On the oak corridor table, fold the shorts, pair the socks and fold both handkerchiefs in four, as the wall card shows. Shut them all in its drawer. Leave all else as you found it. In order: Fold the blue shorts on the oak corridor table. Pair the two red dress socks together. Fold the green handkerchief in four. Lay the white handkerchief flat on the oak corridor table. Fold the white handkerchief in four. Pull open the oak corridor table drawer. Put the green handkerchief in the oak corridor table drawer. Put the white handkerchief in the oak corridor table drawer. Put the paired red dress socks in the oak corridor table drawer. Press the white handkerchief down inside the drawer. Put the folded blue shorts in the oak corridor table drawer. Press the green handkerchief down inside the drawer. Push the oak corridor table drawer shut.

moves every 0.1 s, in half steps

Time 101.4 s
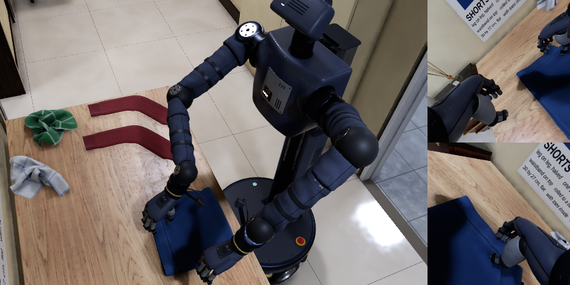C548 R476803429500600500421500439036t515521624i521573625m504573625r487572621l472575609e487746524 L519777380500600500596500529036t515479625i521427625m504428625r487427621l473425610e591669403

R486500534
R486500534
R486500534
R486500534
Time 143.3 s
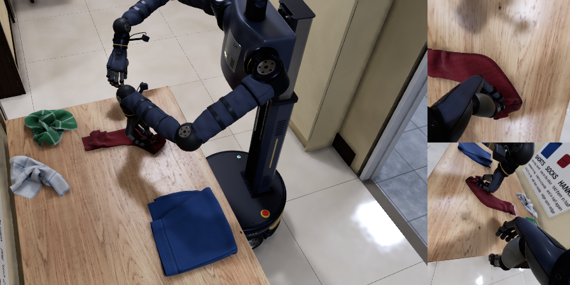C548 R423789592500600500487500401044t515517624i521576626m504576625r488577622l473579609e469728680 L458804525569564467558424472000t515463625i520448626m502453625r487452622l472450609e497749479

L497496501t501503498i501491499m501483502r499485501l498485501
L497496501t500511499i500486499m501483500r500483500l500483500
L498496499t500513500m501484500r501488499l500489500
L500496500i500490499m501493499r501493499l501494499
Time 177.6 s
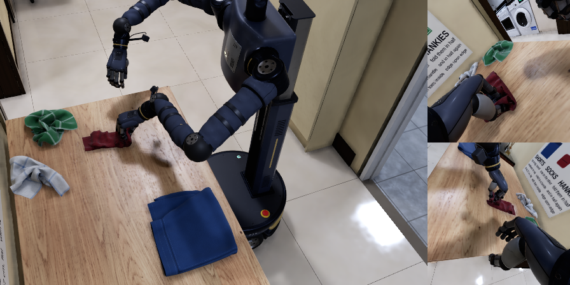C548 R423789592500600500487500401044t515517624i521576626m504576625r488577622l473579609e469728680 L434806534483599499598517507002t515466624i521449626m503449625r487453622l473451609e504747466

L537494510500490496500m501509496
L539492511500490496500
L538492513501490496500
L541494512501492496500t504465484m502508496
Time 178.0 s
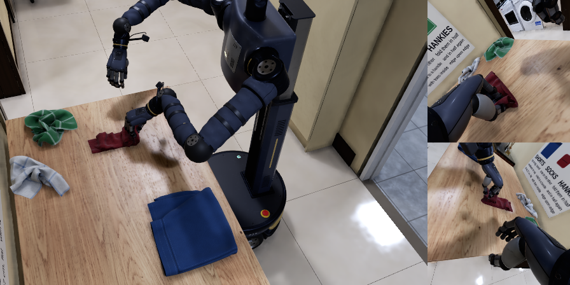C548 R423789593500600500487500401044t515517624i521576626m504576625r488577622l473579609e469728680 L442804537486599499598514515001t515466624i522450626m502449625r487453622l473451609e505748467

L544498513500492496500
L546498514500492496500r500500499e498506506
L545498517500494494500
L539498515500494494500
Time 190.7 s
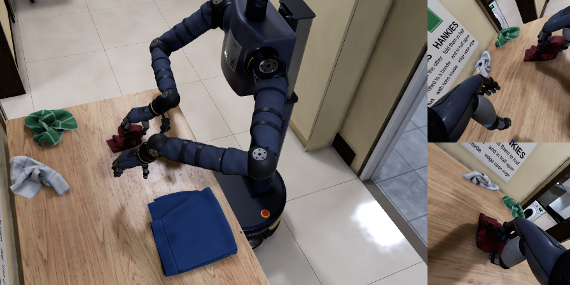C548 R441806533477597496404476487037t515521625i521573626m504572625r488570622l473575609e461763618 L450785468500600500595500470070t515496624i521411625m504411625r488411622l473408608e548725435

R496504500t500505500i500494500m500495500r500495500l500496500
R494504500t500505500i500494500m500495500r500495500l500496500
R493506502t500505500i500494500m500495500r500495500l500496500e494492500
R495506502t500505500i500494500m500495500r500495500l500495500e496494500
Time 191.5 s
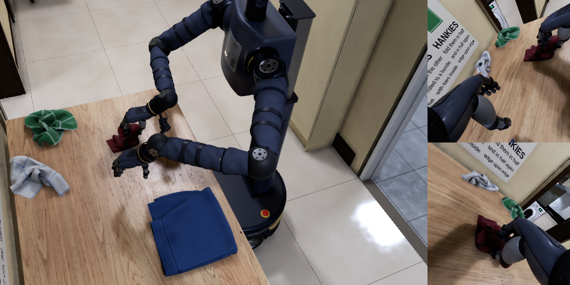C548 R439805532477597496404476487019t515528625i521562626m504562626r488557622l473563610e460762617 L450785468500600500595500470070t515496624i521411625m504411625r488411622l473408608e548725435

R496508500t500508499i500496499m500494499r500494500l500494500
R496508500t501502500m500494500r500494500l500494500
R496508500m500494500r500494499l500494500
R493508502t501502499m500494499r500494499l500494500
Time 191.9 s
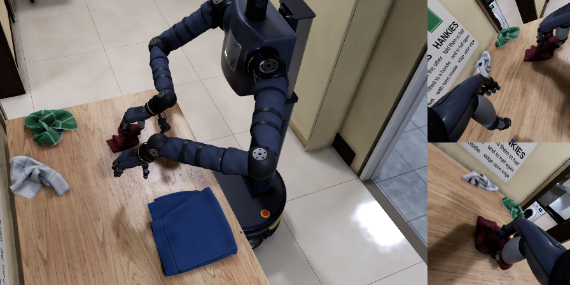C548 R438805532477597496404476487017t515527626i521560626m504558626r488551622l472555610e460762617 L450785468500600500595500470070t515496624i521411625m504411625r488411622l473408608e548725435

Rt501511498i500496499m500497499r500501499l500498500
Rt502524493i499490497m500495497
Rt504535487i499484494m501492496
Rt504536484i499482492m501490495
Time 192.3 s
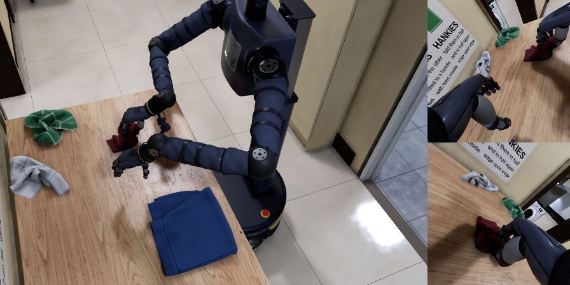C548 R437805532477597496404477487010t514533624i521559625m504557626r487554622l472554610e460762618 L450785468500600500595500470070t515496624i521411625m504411625r488411622l473408608e548725435

Rr500498500
Rt505532486i499482493
Rt505532486l500499500
hold
Rt505533485m500489495r501496499
Ri498482492
hold
hold
R500508500
hold
Rl500499500
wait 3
Rt505534485
hold
hold
Ri497482493
hold
hold
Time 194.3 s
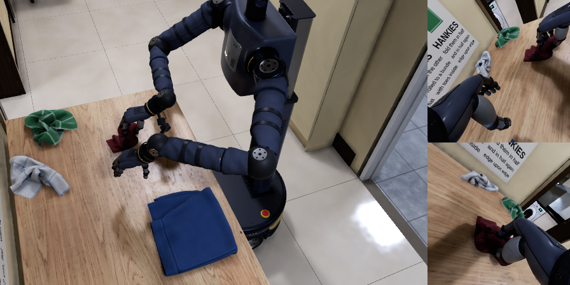C548 R437805532477597497404477487009t514534624i522558626m503557625r487554623l472552610e460762617 L450785468500600500595500470070t515496624i521411625m504411625r488411622l473408608e548725435

Ri497481492
R499508502
Rm502489495
hold
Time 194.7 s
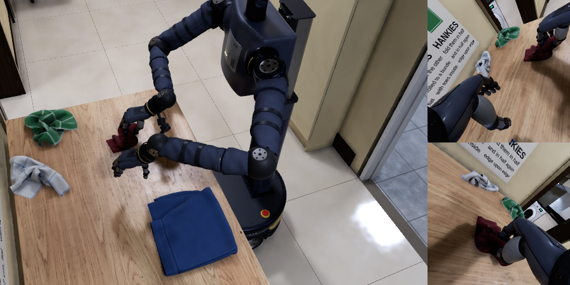C548 R437805532477597496404477487009t513534624i517558626m504557625r487554623l472552610e460762617 L450785468500600500595500470070t515496624i521411625m504411625r488411622l473408608e548725435

hold
hold
R496506516501498498500
R494502528501496496500
R490500541501496496500
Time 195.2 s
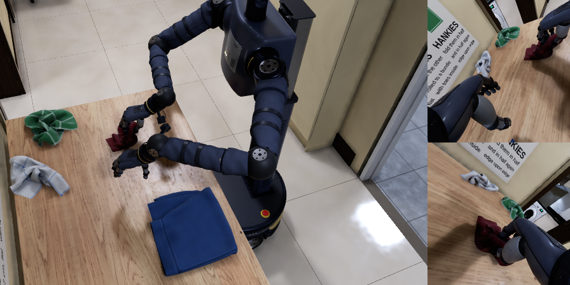C548 R437805535478597496404477485009t514534624i517558626m505557625r488553623l472552610e460761621 L450785468500600500595500470070t515496624i521411625m504411625r488411622l473408608e548725435

R489498549501494496500
R492496553501494496500e492484559
R495494552501494496500e493482557
R497496551501494496500e496484559
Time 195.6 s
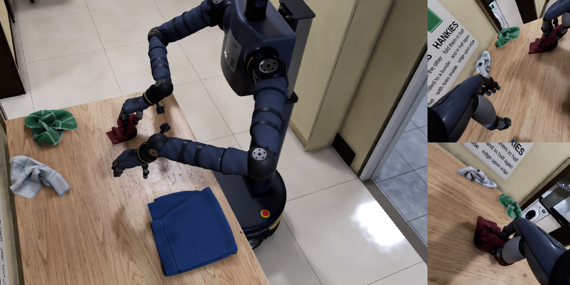C548 R435804545480598496404479481009t514534624i517558626m505557625r488553623l472552610e458758632 L450785468500600500595500470070t515496624i521411625m504411625r488411622l473408608e548725435

R497498551500494496500e501486558
R500498549499494497500e503486557
R502498550501494498500e506484556 L500500500
R504500551501494498500
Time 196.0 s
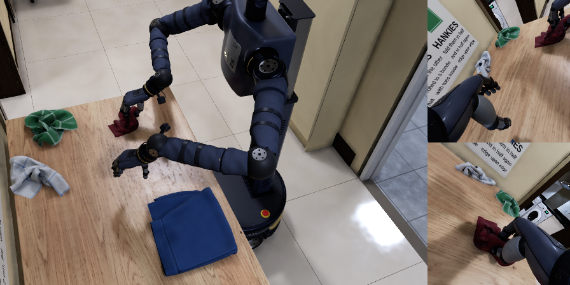C548 R435804555482598495405481477009t514534624i517558626m505557625r488553623l472552610e459755644 L450785468500600500595500470070t515496624i521411625m504411625r488411622l473408608e548725435

R505502553501494496500r500497499
R509502553501494496500
R512500552501496498500
R516500547501496498500
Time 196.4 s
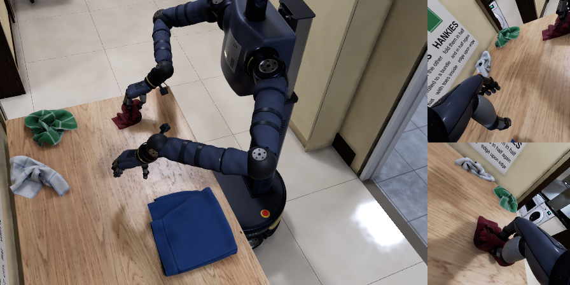C548 R437804567483599495405483472009t515534624i517558626m505557625r487553623l472552610e462752657 L450785468500600500595500470070t515496624i521411625m504411625r488411622l473408608e548725435

R518500541501494496500
R522502537501494496500
R527502534501492496500e513482537
R534500535501492496500e515480538
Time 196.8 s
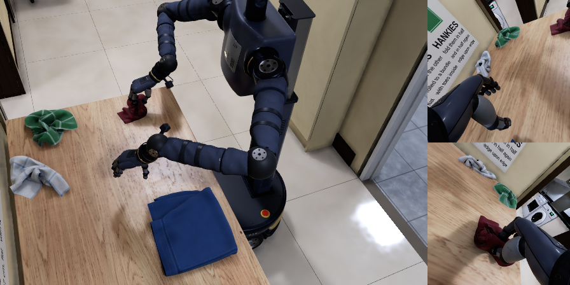C548 R442804575486599495407485468009t515534624i517558626m505557625r487553623l472552610e466749666 L450785468500600500595500470070t515496624i521411625m504411625r488411622l473408608e548725435

R536498533501494496500e518484537
R536500529501494496500e518488531
R534502524501494498500e516492525
R526500516501496498500
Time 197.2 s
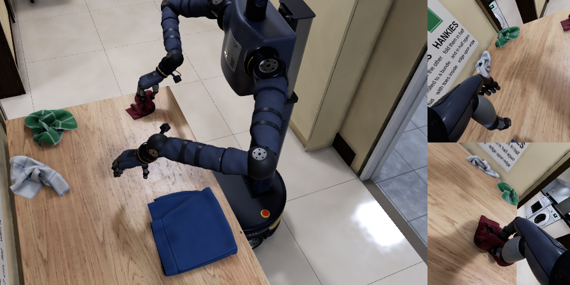C548 R450804581488599495408487463008t515534624i517558626m505557625r487552623l472552610e470746673 L450785468500600500595500470070t515496624i521411625m504411625r488411622l473408608e548725435

R520500510501498498500
hold
hold
hold
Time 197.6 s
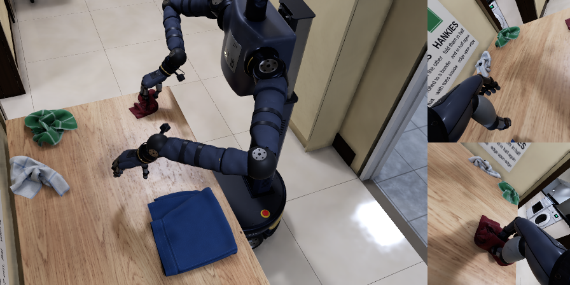C548 R452803582488599495408487462008t515534624i517558626m505557625r487552623l472552610e471746674 L450785468500600500595500470070t515496624i521411625m504411625r488411622l473408608e548725435

R497492501502498494500
R496484499505496487500
R493478495507496481500
R490474494511496478500
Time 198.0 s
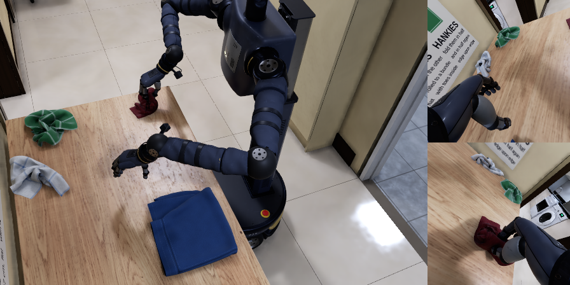C548 R452801582496600498409496460008t515534624i517558625m505557625r487552623l472552610e469743673 L450785468500600500595500470070t515496624i521411625m504411625r488411622l473408608e548725435

R488472493511494476500
R488474491511492476500
R487480490511494478500
R487484490511494478500
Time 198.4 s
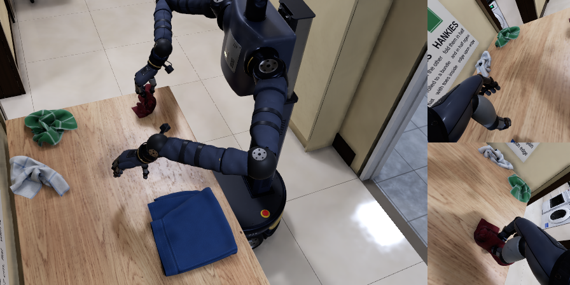C548 R450796581513599507411514456008t516534624i517558625m505556625r487552623l472552610e464738670 L450785468500600500595500470070t515496624i521411625m504411625r488411622l473408608e548725435

R484486487511494476500
R482486485513492477500
R480486486512492479500e472482461
R478488485512494479500r500498499
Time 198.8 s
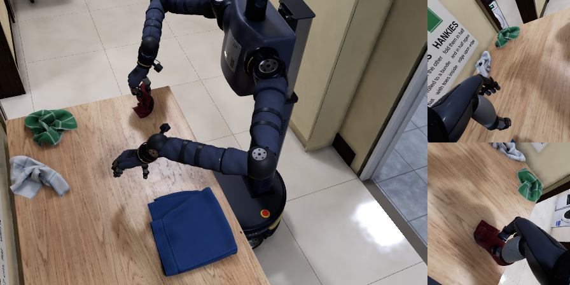C548 R447793578528595516418533453008t516534624i517558625m505556625r487552622l472552610e458735663 L450785468500600500595500470070t515496624i521411625m504411625r488411622l473408608e548725435

R476492484512494479500
R477496482512492479500
R478498485512494479500
R478500485512494479500
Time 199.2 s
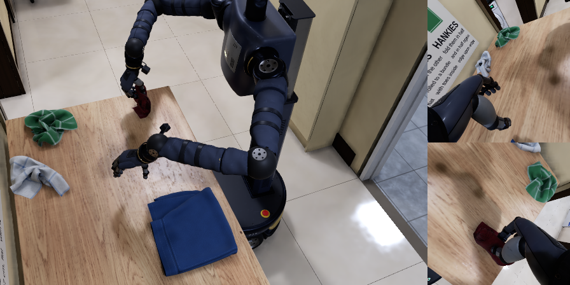C548 R442791575542587526427549453008t517534624i517558625m505556625r487551622l472552610e453734654 L450785468500600500595500470070t515496624i521411625m504411625r488411622l473408608e548725435

R479506483514494480500
R479510481514494480500
R479512483514494480500m500490496
R478514485514494480500
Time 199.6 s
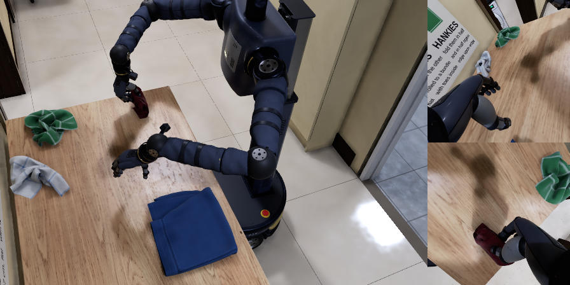C548 R438793572553576537438565456008t517534624i517558625m505556625r487551622l472552610e449734643 L450785468500600500595500470070t515496624i521411625m504411625r488411622l473408608e548725435

R482516486514494482500
R485516488512496485500t502534485l500499500
R488514491509496488500i503481492
R491510495505498491500
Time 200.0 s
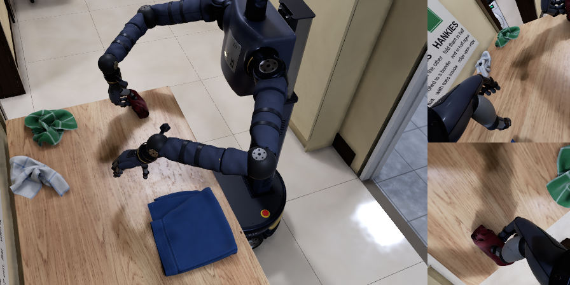C548 R435796570560566545448575460008t517534625i518558625m504556625r487551622l472551610e448736632 L450785468500600500595500470070t515496624i521411625m504411625r488411622l473408608e548725435

R497506497t502534484i502480492m500489495r500498500
hold
hold
hold
Rt502535484m502490496
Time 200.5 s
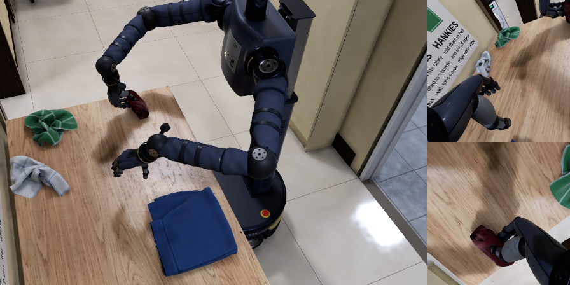C548 R435796569561565546449576460007t517534625i517558626m503555625r487550622l472551610e448736631 L450785468500600500595500470070t515496624i521411625m504411625r488411622l473408608e548725435

hold
Rr501498499
Ri502480492l500499500
R499504502
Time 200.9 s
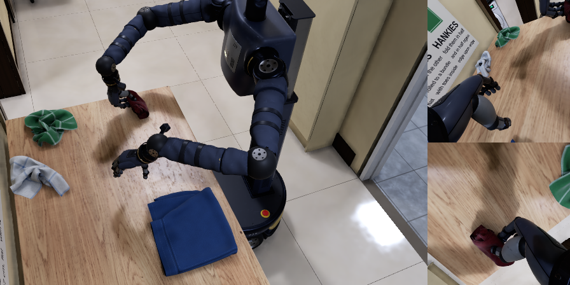C548 R435796569561565546449576460007t518534625i517558626m504555626r487550622l472551610e448736631 L450785468500600500595500470070t515496624i521411625m504411625r488411622l473408608e548725435

R501508503
R503514503503502499500
R503518503503504499500
R504518501500504500500
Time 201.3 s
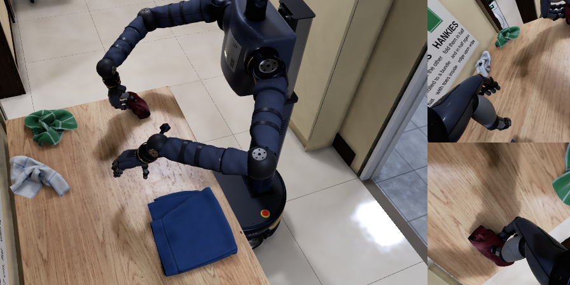C548 R435799570562564545449577462007t518534625i517557626m504555626r487550622l472550610e448737631 L450785468500600500595500470070t515496624i521411625m504411625r488411622l473408608e548725435

R504514501
R503510503500502500500
R501508503
hold
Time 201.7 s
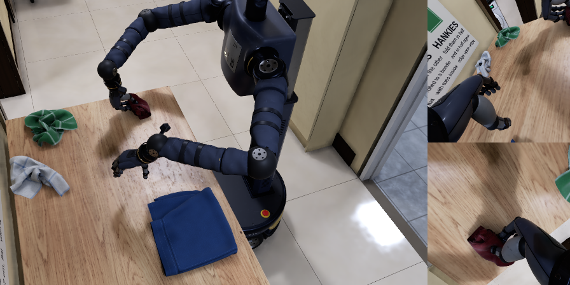C548 R436802570562564544448577462007t518534625i517557626m504555626r487550622l472550610e449739631 L450785468500600500595500470070t515496624i521411625m504411625r488411622l473408608e548725435

R500502500
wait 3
R500498500
R498498499t500526489i503485494m500495497r500503500l499505500
R498496499t498506497i503500499m500506499r499514501l499511501
R498496499t497490500i503512500m500514500r500519501l500518500
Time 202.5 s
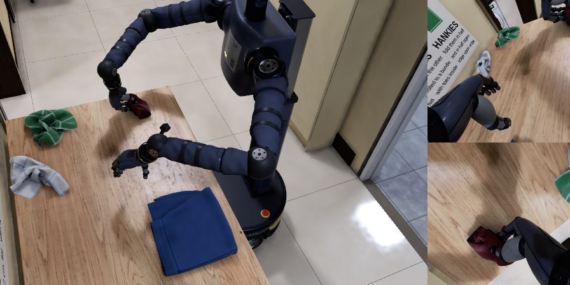C548 R435801570562564545448577462010t517533625i520558626m504557625r487555623l471555610e449739631 L450785468500600500595500470070t515496624i521411625m504411625r488411622l473408608e548725435

R499496497t497488500i501514500m500515500r501513499l501518499
R499498497t498488500i501513500m500513500r501508498l501512499
R499498497i500506500m500505500r500505499l501507499
R498498499t500499500i500501500
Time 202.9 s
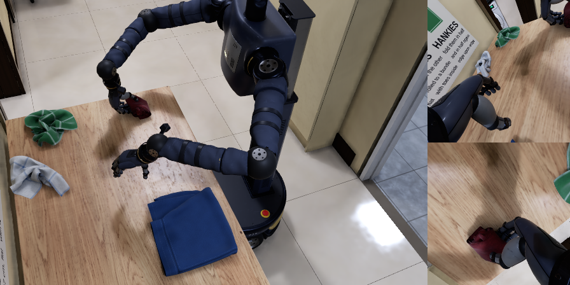C548 R435801570562564545448577462037t514521625i521573626m504573625r488570621l472573609e448739630 L450785468500600500595500470070t515496624i521411625m504411625r488411622l473408608e548725435

R498496499i500498500m500498500l500501500
R498496499
R499496497
R499498497
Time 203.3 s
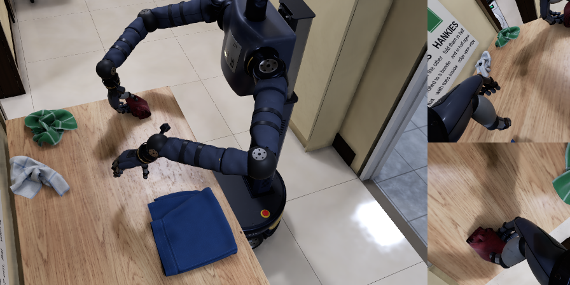C548 R434800569562564545448577462035t515522625i521572626m504571625r487572622l472574609e448738630 L450785468500600500595500470070t515496624i521411625m504411625r488411622l473408608e548725435

hold
hold
R499500502
hold
hold
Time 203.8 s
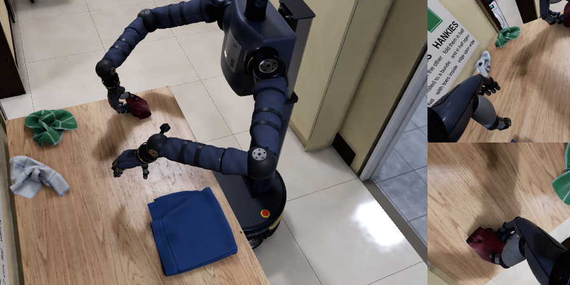C548 R434800569562564545448577462035t515522625i521571626m504571625r487572622l472574609e448738630 L450785468500600500595500470070t515496624i521411625m504411625r488411622l473408608e548725435

hold
R493486495496502505500t500498500i500503500m500503500r500503500l500503500
R485472490491502512500t500493500i500508500m500508500r500508500l500507500e493478508
R476460484489502517500l500507500
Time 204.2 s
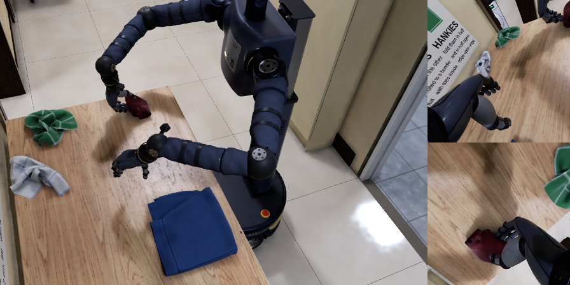C548 R432796568559569541444572460044t514518625i521577626m504576625r487577622l472579609e448736631 L450785468500600500595500470070t515496624i521411625m504411625r488411622l473408608e548725435

R470458482486502518500l500505500
R469460481485502522500
R470464484484504524500
R468470488484504526500
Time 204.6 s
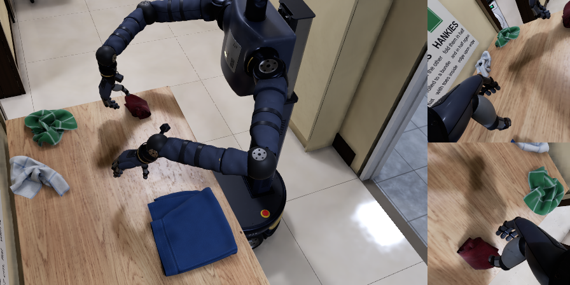C548 R425789564547582532432557454049t514515625i521579626m504579625r487579622l472582609e447732634 L450785468500600500595500470070t515496624i521411625m504411625r488411622l473408608e548725435

R468472488482504525500
R470474488482504525500
R470476488483504528500
R468480488483504528500
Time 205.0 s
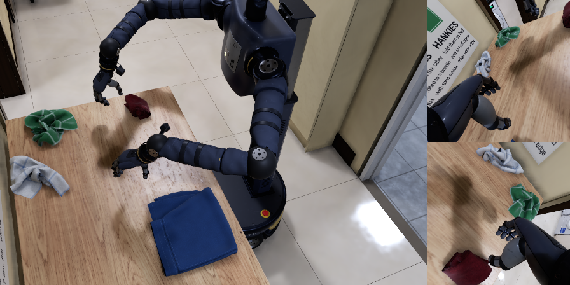C548 R417784560530593519421536450049t514515625i521579626m504579625r487579622l472582609e448730640 L450785468500600500595500470070t515496624i521411625m504411625r488411622l473408608e548725435

R469484486484504526500
R467492485484506526500
R463496484483506528500
R460498480484504526500
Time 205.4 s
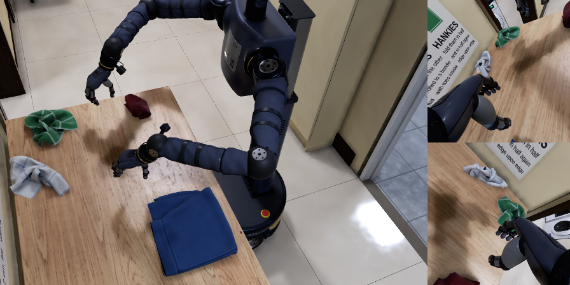C548 R409782556512599507414514450049t514515625i521579626m504579625r487579622l472582609e449731643 L450785468500600500595500470070t515496624i521411625m504411625r488411622l473408608e548725435

R458500475486504525500
R459500473487506523500e499506491
R463500475488506521500
R471500480492504516500
